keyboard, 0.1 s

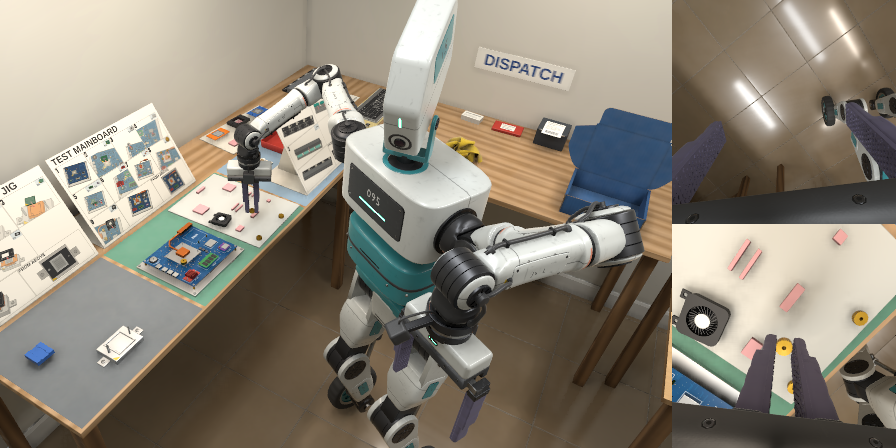R -210 1073 1350, 0 100 0, 100 0 5, 17. L 181 730 471, 0 100 0, -54 0 84, 128. Base. Camera 1146, 3 64 77, 100 -5 0

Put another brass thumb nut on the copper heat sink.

R> a16 r1 s12 q9 x17
